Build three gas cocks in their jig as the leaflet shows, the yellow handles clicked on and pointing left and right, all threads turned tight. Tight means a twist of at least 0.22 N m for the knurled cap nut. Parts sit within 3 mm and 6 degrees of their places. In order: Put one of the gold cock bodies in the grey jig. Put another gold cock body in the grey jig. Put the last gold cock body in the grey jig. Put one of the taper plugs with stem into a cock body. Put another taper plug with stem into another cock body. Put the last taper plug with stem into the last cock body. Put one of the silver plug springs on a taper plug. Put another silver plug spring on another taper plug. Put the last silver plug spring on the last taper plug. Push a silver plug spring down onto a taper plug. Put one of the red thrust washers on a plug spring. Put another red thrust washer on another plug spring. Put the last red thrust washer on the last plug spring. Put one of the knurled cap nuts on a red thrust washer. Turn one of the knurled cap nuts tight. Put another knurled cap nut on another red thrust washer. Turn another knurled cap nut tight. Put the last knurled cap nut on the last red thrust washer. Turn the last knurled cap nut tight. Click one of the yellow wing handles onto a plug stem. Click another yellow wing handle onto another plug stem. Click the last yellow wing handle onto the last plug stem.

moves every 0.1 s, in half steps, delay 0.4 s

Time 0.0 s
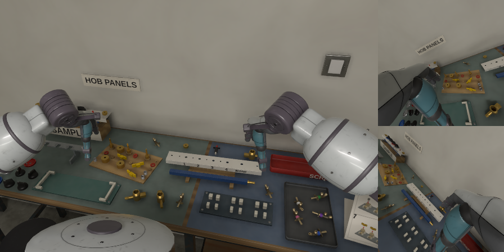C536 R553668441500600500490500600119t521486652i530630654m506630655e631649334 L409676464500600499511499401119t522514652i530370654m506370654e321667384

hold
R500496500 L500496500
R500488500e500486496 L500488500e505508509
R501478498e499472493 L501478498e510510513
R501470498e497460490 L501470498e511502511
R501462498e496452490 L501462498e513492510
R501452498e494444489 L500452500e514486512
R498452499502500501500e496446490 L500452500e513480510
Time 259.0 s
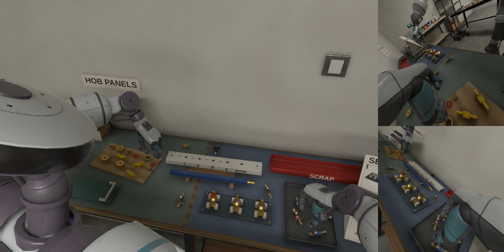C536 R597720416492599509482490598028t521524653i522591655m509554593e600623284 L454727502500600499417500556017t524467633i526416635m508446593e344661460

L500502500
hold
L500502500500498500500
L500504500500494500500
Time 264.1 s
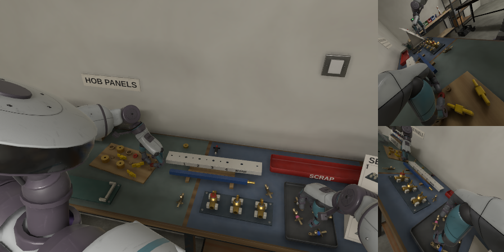C536 R597720416492599509482490598028t521524653i522591655m509554593e600622284 L455741504500600500413500548006t524463633i527426636m508446584e345666458

Lt501490496m500498499
L499502502
L499498502i502509496
L499492502
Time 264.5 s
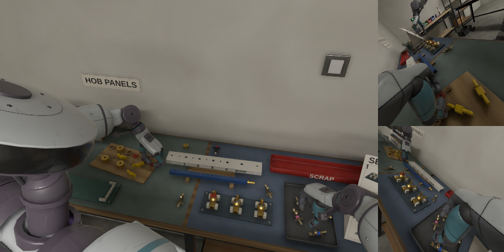C536 R597720416492599509482490598028t521524653i522591655m509554593e600622284 L455741504500600500413500548007t524463633i527427636m508445579e345666458

L500484500t501492497i502508496
L500470500t501494498i501505497
L500452500t500495499i500504498
L501426498
L503400497t500495498
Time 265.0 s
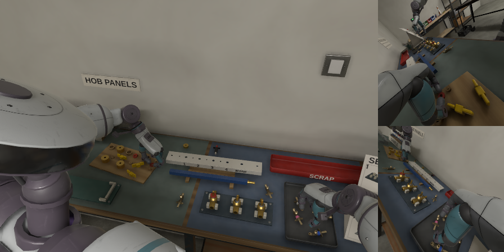C536 R597720416492599509482490598028t521524653i522591655m509554593e600622284 L455741504500600500413500549007t524462633i527427636m508444579e345666458

L521396487500496500500m500501501e495462511
L550414468498490499500i501505498e507472514
L577448449498484499500t501494497i501506497
L594478439500482500500t501495498i501505498m500500499
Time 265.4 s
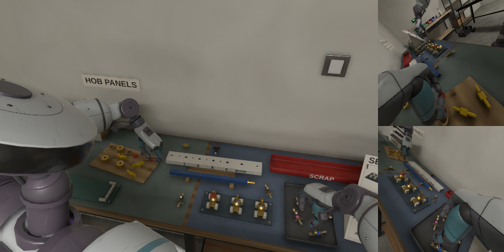C536 R597720417492599509482490598028t521524653i522591655m509554593e600622284 L455731504500600501413500548007t524462634i527427636m508444579e343663459

L601494433500480500500t501494497i501506497
L601498433498480499500t500493497
L601500433499480497500t500492496i501507496e554516516
L601500433501480498500t501491496i502508496e559514515
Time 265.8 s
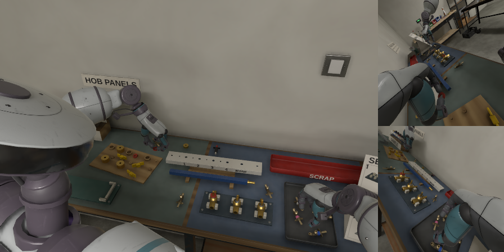C536 R597720416492599509482490598028t521524653i522591655m509554593e600622284 L464713498500600500410500543007t524462634i527427636m508445580e344657461

L602500431501478498500e566518514
L602498431501478498500i502509496e572522510
L602500431501480498500i501509495e579524508
L602500431501480498500e584524506
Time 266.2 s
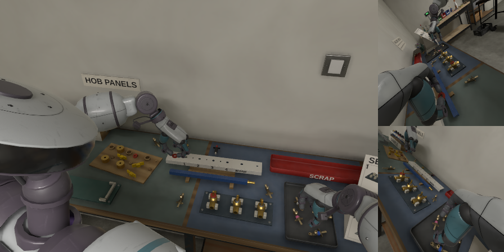C536 R597720416492599509482490598028t521524653i522591655m509554593e600622284 L485712485499600500404499529007t524462634i527427636m508445579e355661465

L601502433501480498500e589528504
L601500433501480498500e595528500
L599504433501480498500e597528495
L598512434501480498500e600530489
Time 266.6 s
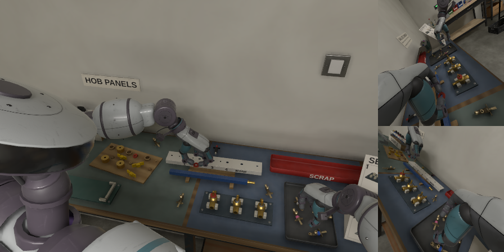C536 R597720417492599509482490598028t521524653i522591655m509554593e600622284 L506712471499600500401499514007t524462634i527427636m508445579e370665467

L581528445501484498500e582532484
L551544465501490498500
L523544486501494498500
L506532496
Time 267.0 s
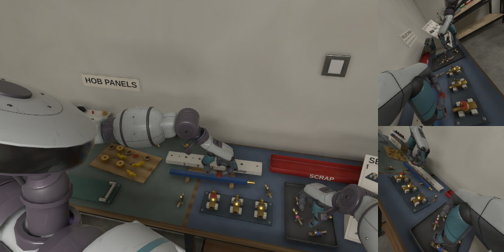C536 R597720417492599509482490598028t521524653i522591655m509554593e600622284 L527713457500600499400500500007t525462634i527427636m508445579e390671468

L500518500t500492496i501507496
L498510499t500494497i501505497m500499500
Lt500495498i501504498
L500502500m500500501
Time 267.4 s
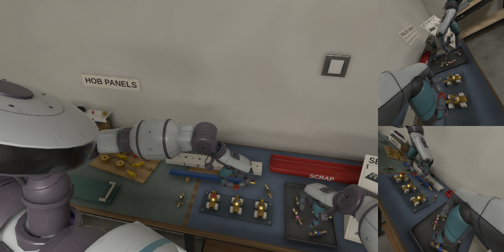C536 R597720416492599509482490598028t521524653i522591655m509554593e600622284 L540720449500600499400500491007t525462634i527427636m508445579e402677465

hold
hold
hold
L502502490501500503500
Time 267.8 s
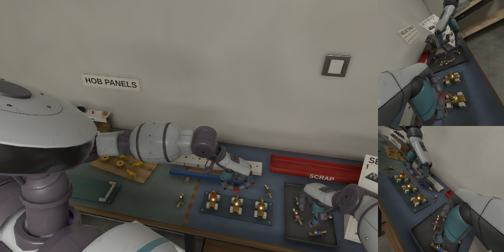C536 R597720416492599509482490598028t521524653i522591655m509554593e600622284 L540722449501600500400500491007t524462634i527427636m508444578e402678464

L504506480
L505508478
L502508484
L502504490
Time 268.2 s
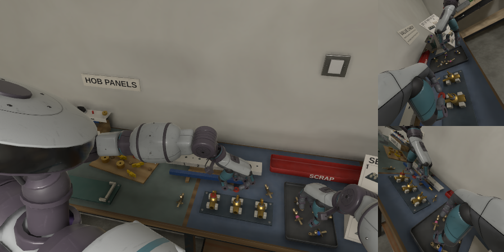C536 R597720416492599509482490598028t521524653i522591655m509554593e600622284 L540722449500600500400500491007t524462634i527427636m508444579e402678464

L500502494
L501502498
hold
hold
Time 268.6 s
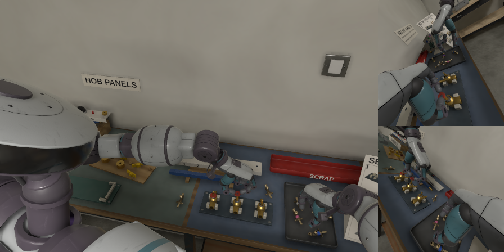C536 R597720416492599509482490598028t521524653i522591655m509554593e600622284 L540724445499600500400499491007t524462634i527427636m508444579e403679463

hold
hold
hold
L501504498
L501508498
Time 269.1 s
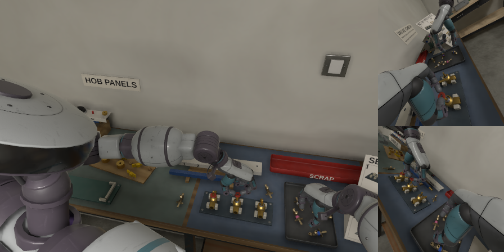C536 R597720416492599509482490598028t521524653i522591655m509554593e600622284 L541724444499600500400499491007t524462634i527427636m508444579e403680463

L501512498
L500512500
L500514500
L500512500
L500512500
L500512500
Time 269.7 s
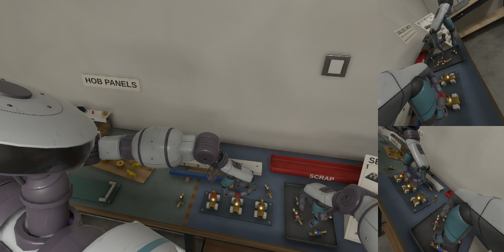C536 R597720416492599509482490598028t521524653i522591655m509554593e600622284 L541726444499600500400499491007t524462634i527427636m508444579e404680462

L500512500
L500512500
L500510500
L500512500
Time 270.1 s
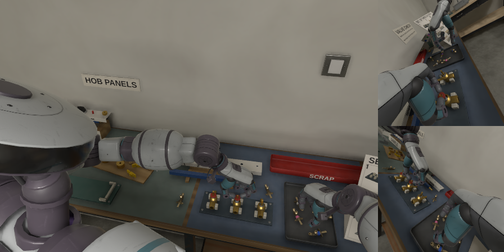C536 R597720416492599509482490598028t521524653i522591655m509554593e600622284 L541728444499600500400499491007t524462634i527427636m508444579e403682462

L500508500
L500500500t501494498i501505498
hold
L501500498
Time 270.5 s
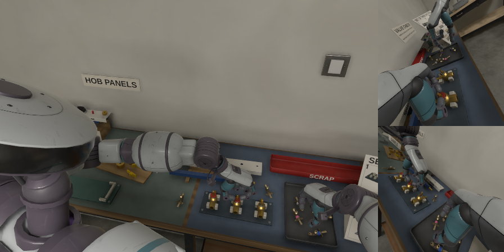C536 R597720416492599509482490598028t521524653i522591655m509554593e600622284 L541731444499600500400499491007t524462634i527427636m508444579e403683461

Lm500500499
hold
hold
Lt501495498
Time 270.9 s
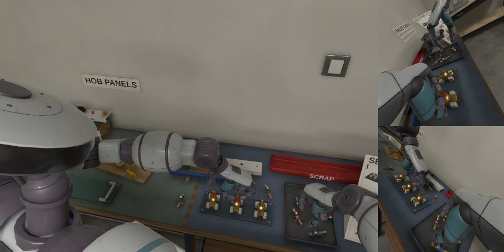C536 R597720416492599509482490598028t521524653i522591655m509554593e600622284 L541731444499600500400499491007t524462634i527427635m508444579e403683461

Lt500498499i500502499
Lt500501500i500499500
hold
Lt500501500
Lt500502500i500498500
L500498500t500503500i499497500
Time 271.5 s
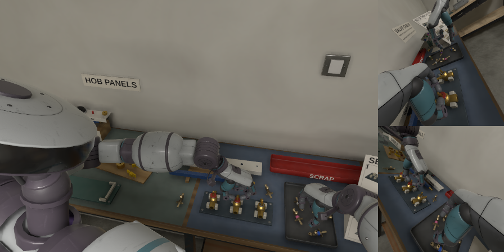C536 R597720416492599509482490598028t521524653i522591655m509554593e600622284 L541731444499600500400499491007t524462634i527427635m508444578e403683461

Lt500506500i499493500m500501503
Li499492500m500500507
Lt500502500m500500507
Lm500500508
Lm500500507
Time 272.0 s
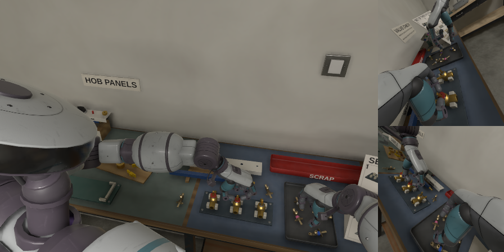C536 R597720416492599509482490598028t521524653i522591655m509554593e600622284 L541731444499600500400499491010t524464634i527425635m508444578e403683461

Lm500501506
Lm500500504
L500498500
L500478500m500500501
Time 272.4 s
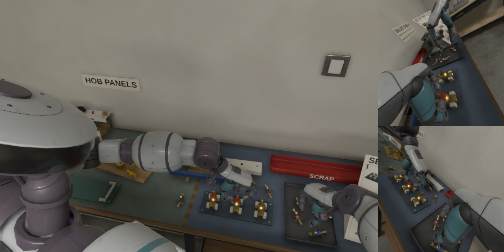C536 R597720416492599509482490598028t521524653i522591655m509554593e600622284 L541731444499600500400499491017t524468634i526417635m508445586e403683461

L497448501
L482422512500492500500
L461410527500480500500
L431434547500466500500e440472519
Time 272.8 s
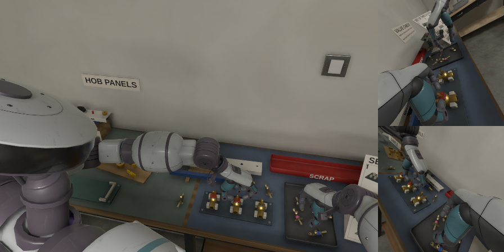C536 R597720416492599509482490598028t521524653i522591655m509554593e600622284 L541731444499600500400499491017t524468634i526417635m508445592e403683461

L409468564500456500500e416482511
L394494573499450502500e402494501
L394500575499450502500e403496495
L394502573500448500500e406494492
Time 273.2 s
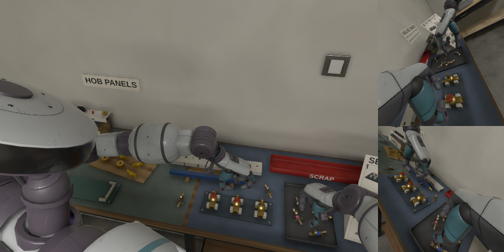C536 R597720416492599509482490598028t521524653i522591655m509554593e600622284 L537717446500600500401500484017t524468634i526417635m508446593e400678464

L394504573500448500500e409490491
L394502573500448500500e416488489
L394502575499448502500e421486487
L394502575499448502500e425484487
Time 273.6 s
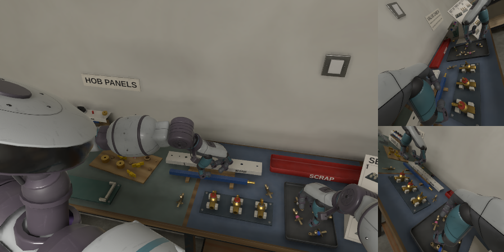C536 R597720417492599509482490598028t521524653i522591655m509554593e600622284 L517712460500600500412500453017t524468634i526417635m508446593e381675465

L394502575501448503500e430480486
L392504573501448503500e435480484
L394502573501448503500e440480484
L394502575499448502500e443478485
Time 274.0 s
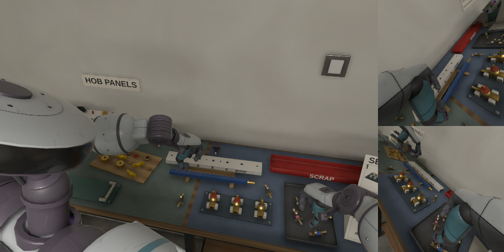C536 R597720416492599509482490598028t521524653i522591655m509554593e600622284 L495712475501600499435500424017t524468634i526417635m508446593e363673462

L394504575499448502500e448478485
L394504575501448503500e451478487
L394502575501448503500
L394508573501448503500
